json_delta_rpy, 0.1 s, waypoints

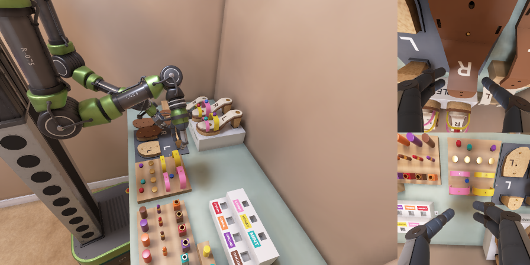R 393 -307 1046, 0 0 -100, 5 100 0, 32, tips 0 -25 146, 12 24 146, -12 24 146. L 438 41 890, 52 -11 -84, 19 98 -1, 65, tips 0 42 145, 12 -40 147, -12 -41 147. Base. Camera 188 -795 1539, 39 66 -64, 88 -47 5

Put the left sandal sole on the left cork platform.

{"right": {"position": {"x": 0.5, "y": -0.1, "z": 0.9}, "rotation": {"roll": 0.1, "pitch": -0.1, "yaw": -0.3}, "thumb": {"thumb_x": 0.0, "thumb_y": -0.5, "thumb_z": -0.7}, "index": {"index_x": 0.0, "index_y": 0.2, "index_z": -0.2}, "middle": {"middle_x": 0.0, "middle_y": 0.8, "middle_z": -0.2}}, "left": {"position": {"x": -5.4, "y": 5.4, "z": 17.0}, "rotation": {"roll": 0.6, "pitch": -0.5, "yaw": -0.1}, "index": {"index_x": 0.0, "index_y": -0.8, "index_z": 0.0}, "middle": {"middle_x": 0.0, "middle_y": 0.4, "middle_z": 0.0}}}
